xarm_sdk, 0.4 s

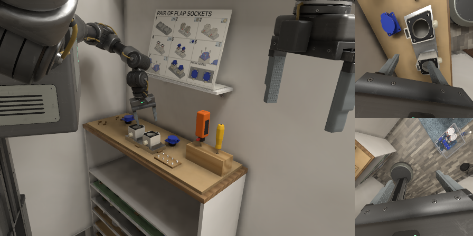R 440 -395 467, 0 0 -100, 0 -100 0, 110. L 401 437 130, 22 5 -97, -98 6 -21, 75. Base. Camera 163 -661 570, 32 88 -35, 95 -32 5
right.set_servo_cartesian([440.5, -395.5, 467.4, 180.0, 0.0, 0.0])
right.set_gripper_position(850)
left.set_servo_cartesian([401.1, 436.8, 129.7, -167.6, 3.7, -92.6])
left.set_gripper_position(583)
base.move(0.0, 0.0, 0.0)

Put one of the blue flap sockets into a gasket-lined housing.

right.set_servo_cartesian([441.3, -395.6, 466.9, 180.0, 0.1, 0.0])
left.set_servo_cartesian([477.0, 387.3, 117.8, -162.0, 18.8, -120.7])
left.set_gripper_position(585)
base.move(0.0, 0.1, 0.0)
